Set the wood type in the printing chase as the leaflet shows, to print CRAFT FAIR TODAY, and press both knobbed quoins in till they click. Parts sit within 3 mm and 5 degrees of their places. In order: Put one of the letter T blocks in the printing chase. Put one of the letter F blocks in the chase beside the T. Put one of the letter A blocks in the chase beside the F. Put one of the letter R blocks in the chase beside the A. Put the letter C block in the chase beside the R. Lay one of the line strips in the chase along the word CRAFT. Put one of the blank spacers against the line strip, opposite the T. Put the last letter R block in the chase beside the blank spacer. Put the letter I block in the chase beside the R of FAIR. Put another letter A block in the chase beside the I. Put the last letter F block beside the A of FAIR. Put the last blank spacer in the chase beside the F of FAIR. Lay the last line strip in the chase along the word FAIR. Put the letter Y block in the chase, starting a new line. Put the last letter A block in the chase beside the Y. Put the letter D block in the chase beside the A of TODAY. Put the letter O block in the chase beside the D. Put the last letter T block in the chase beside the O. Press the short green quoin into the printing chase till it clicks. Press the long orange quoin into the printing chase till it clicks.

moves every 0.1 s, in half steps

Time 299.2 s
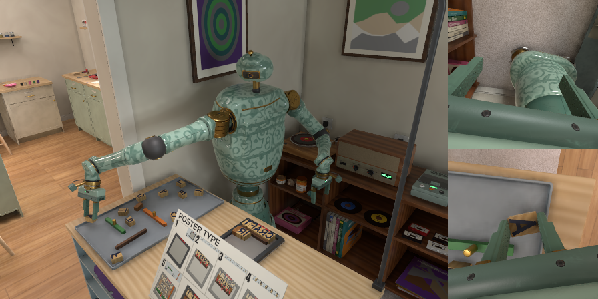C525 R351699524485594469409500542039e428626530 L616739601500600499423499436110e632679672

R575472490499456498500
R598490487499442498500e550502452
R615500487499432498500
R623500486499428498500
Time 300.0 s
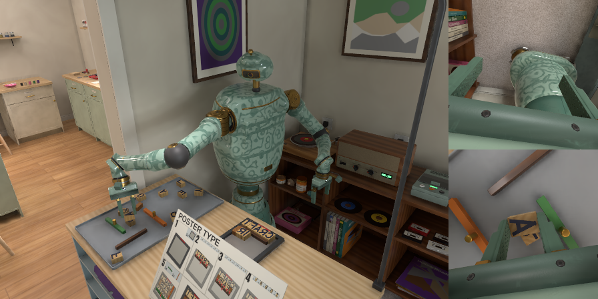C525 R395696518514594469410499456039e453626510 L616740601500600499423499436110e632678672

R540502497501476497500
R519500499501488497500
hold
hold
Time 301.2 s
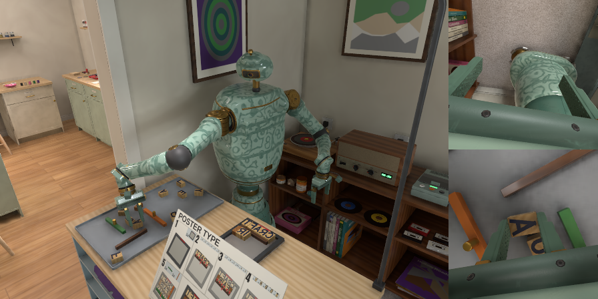C525 R400706517519594471416500446039e453627510 L616739601500600499423499436110e632678672

R501510502
R501504502500500500511
hold
hold
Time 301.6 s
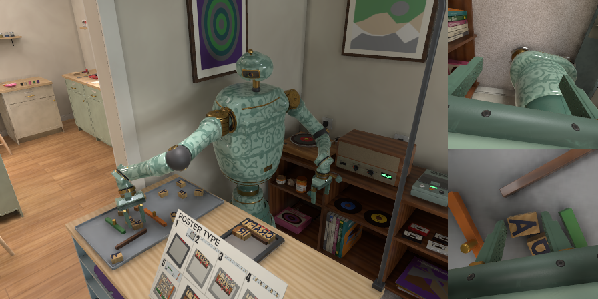C525 R400707517519594471416500446050e453628510 L616739601500600499423499436110e632678672

hold
R498496501
R497482503
R496470506501500502500
R499472503509500505500
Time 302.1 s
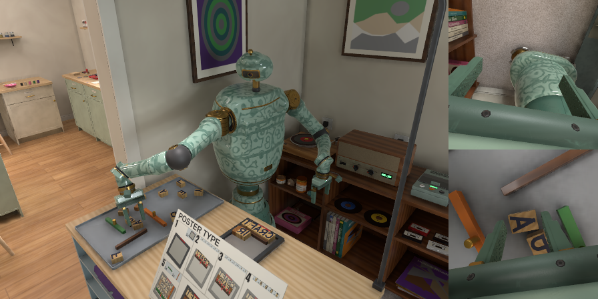C525 R399703518518594472416500446050e454627510 L616739601500600499423499436110e632678672

R503482497517500510500
R503488497526500518500
R500490500532500522500
R501492502529500519500
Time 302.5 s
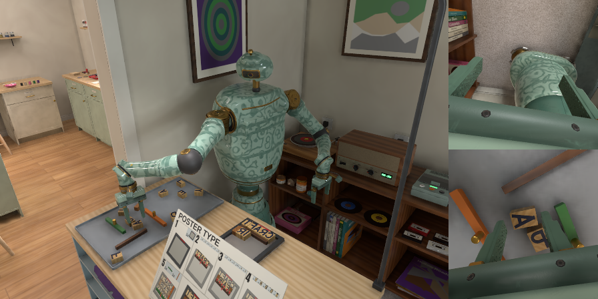C525 R400700517506599489416500446050e465631506 L616740601500600499423499436110e632678672

R501496502520500513500
R498498501511500506500
R498500501505500502500
hold
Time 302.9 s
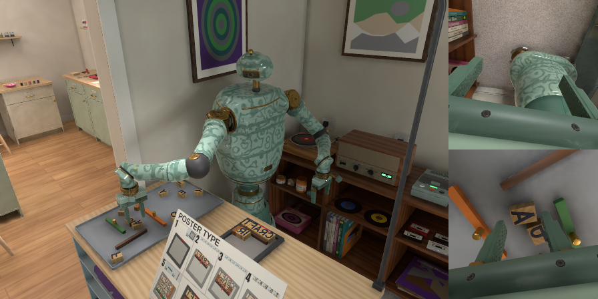C525 R400699517500600500416500446050e471634505 L616739601500600499423499436110e632678672

hold
hold
R500510500500500500503
R500522500
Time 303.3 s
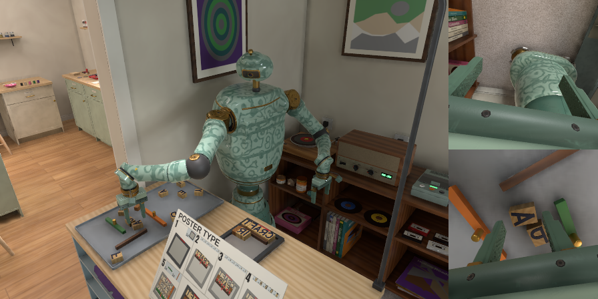C525 R400701517500600500416500446053e471635505 L616740601500600499423499436110e632678672

R500528500
R499528503
R499518503
R500508500
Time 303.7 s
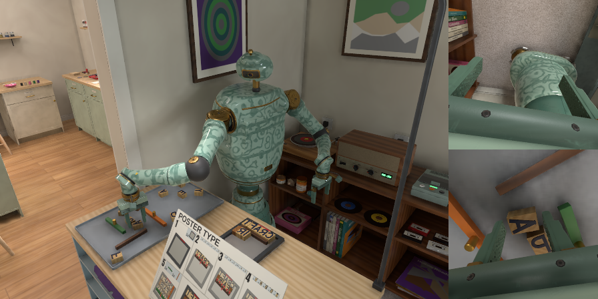C525 R400706518500600500416500446053e470637505 L616739601500600499423499436110e632678672

hold
hold
R500498500500498500477
hold
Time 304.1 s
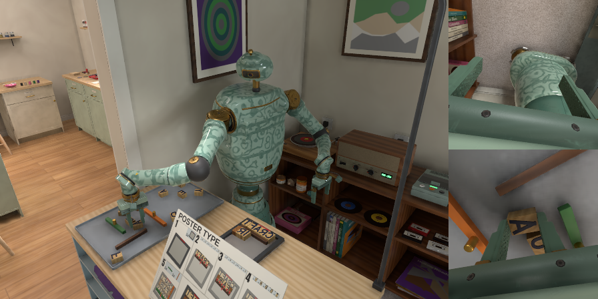C525 R400706517500600500416500445039e470638505 L616739601500600499423499436110e632678672

hold
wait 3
R499476503
R503454501500498500500
R520446496500484500500
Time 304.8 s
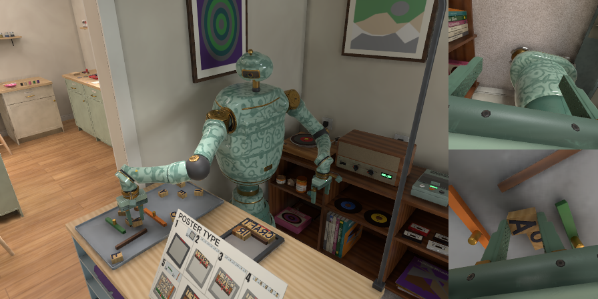C525 R400701517500600500417500445039e471635505 L616739601500600499423499436110e632678672

R541452490500466500500
R567470484500446500500
R587490481499430498500
R601498477501418497500
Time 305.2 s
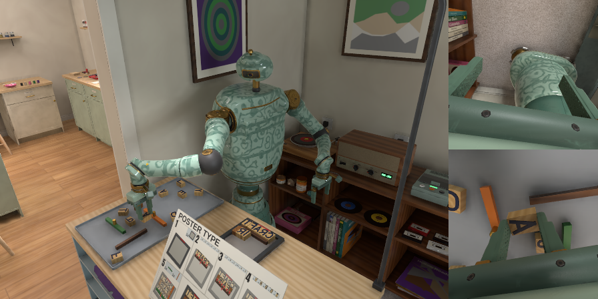C525 R414695514499600499443499418039e485628502 L616740601500600499423499436110e632678672

R608500475502412499500
R611500476500410500500
R611500476501410497500
R609500476501412497500
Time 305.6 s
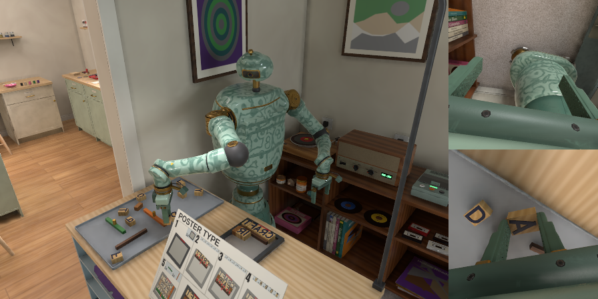C525 R438695508499600500507500400039e508622505 L616740601500600499423499436110e632678672

R609500476501412497500
R608500475499410498500
R608500475499412498500
R608498475500412500500
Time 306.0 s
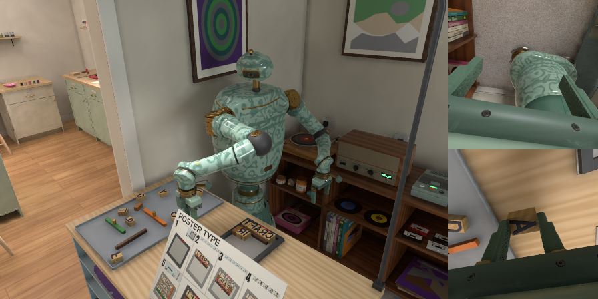C525 R462695502500600500569500427039e530616514 L616740601500600499423499436110e632678672

R606498475500412500500
R606500475501412497500e569476561
R606500475501412497500e555476558
R606498475499412498500e552480561
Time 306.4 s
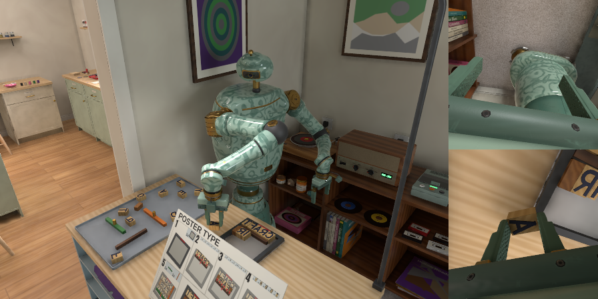C525 R486695497499600500599501487039e546612528 L616740601500600499423499436110e632679672

R606498475499414498500e545482560
R604504476502416499500e526474544
R600508476502420499500e518474536
R580508479499436498500e509478522
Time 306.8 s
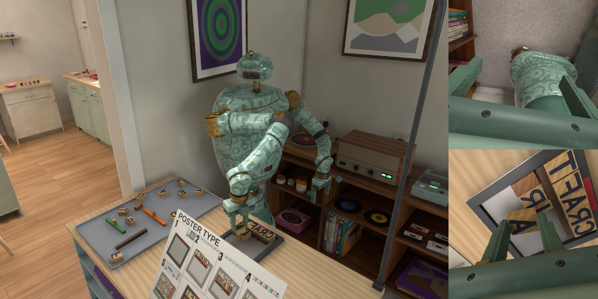C525 R509696491499600501587500550039e553607539 L616740601500600499423499436110e632679672

R555506487499454498500e499474509
R529502493499474498500e497480503
R514500497499488498500
hold
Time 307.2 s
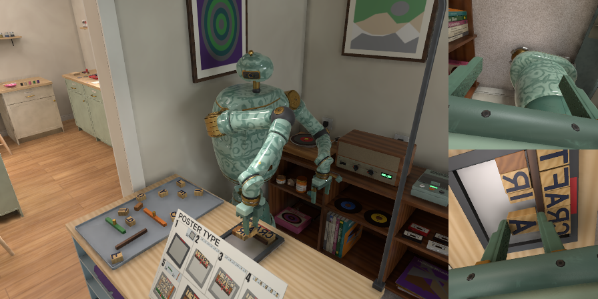C525 R517697489500600500572500569039e553604540 L616739601500600499423499436110e632679672

hold
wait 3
R497498499
hold
hold
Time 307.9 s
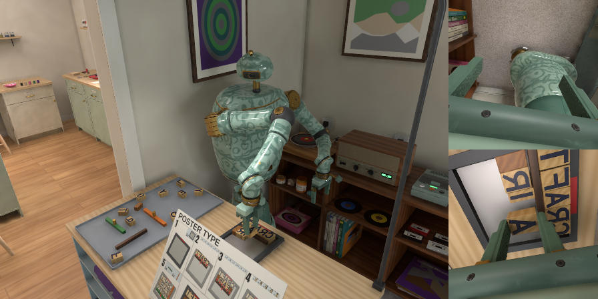C525 R517697489500600500572500569039e553604540 L616740601500600499423499436110e632679672

hold
R498502505
R495508509500502500500
R497520508
R498528505
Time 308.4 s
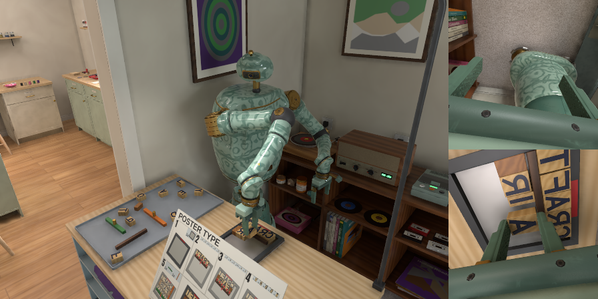C525 R517699490500600500573500568039e553605540 L616739601500600499423499436110e632679672

R499530503
R501528502
R500520504
R498510505
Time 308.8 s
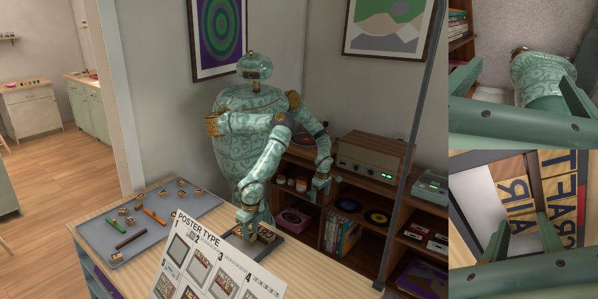C525 R517705491500600500573500568039e553609539 L616740601500600499423499436110e632679672

R499504503
R499502503500500500510
R501502502500500500505
hold
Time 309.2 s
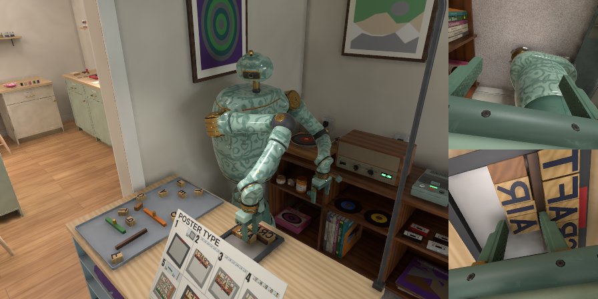C525 R516706491500600500573500568044e553610539 L616740601500600499423499436110e632679672

hold
R498498501
hold
hold
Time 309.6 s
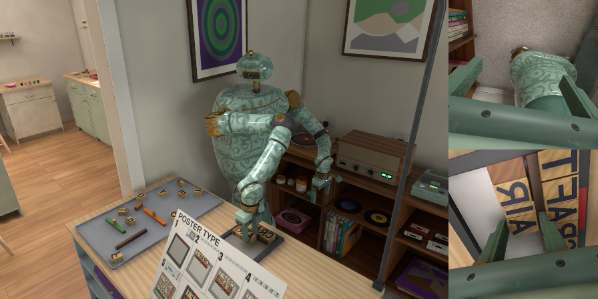C525 R516706491500600500573500568044e553610539 L616740601500600499423499436110e632679672

hold
hold
R500482500
R496466501500502500500
R479464506500516500500
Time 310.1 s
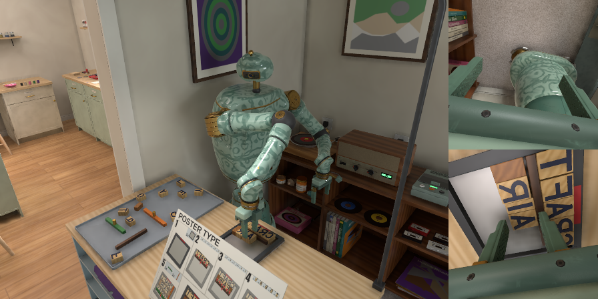C525 R516701491500600500574500567044e553608540 L616740601500600499423499436110e632679672

R455472511500532500509
R431484516500550500500
R411494520500566500500e471496460
R399500521500576500500e462500448
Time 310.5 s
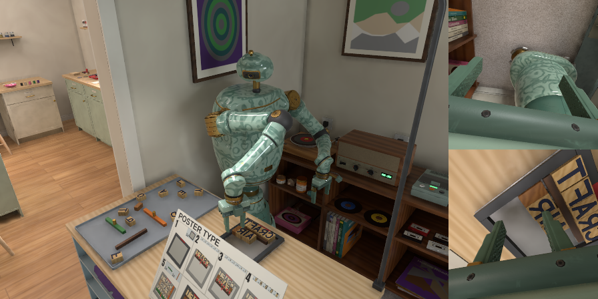C525 R499699495500600500595500530053e549605535 L616740601500600499423499436110e632679672

R393500518501580502500
R392500515501582502500
R392500508500582500500
R392500504500582500500
